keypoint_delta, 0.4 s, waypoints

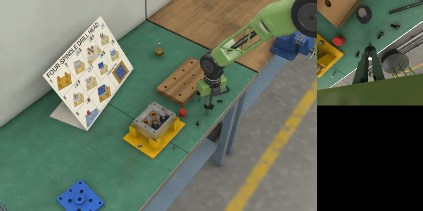R 212 1130 996, 0 100 0, 90 0 43, 11. Base. Camera 1202, 0 75 66, 100 0 0

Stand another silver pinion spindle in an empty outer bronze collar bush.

R499498499510501506490501496 B500500500
